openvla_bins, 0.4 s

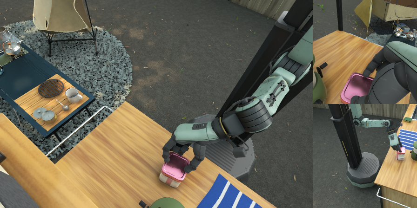R 66 183 601, -27 84 47, -90 -39 18, 31, tips 23 21 148, 21 90 150, 8 52 88, -14 49 78. Camera 1523, 8 -57 -82

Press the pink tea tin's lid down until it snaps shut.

129 119 114 128 128 128 87 128 112 131 127 145 131 128 128 129 128 128 129
